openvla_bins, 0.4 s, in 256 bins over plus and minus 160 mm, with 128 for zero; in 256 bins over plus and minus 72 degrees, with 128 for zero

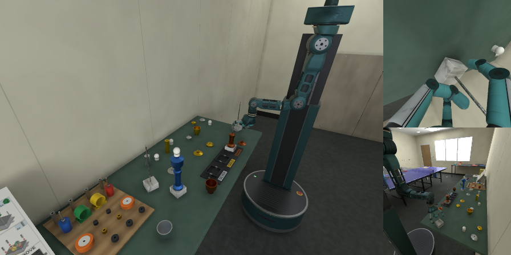R 378 -5 1427, -37 46 81, -46 -85 27, 74, tips 0 28 102, 47 27 152, -47 27 152. Base. Camera 697, 1 -88 -47

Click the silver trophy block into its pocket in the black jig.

126 136 136 128 128 128 128 128 129 130 128 128 128 128 128 128 128 128 128
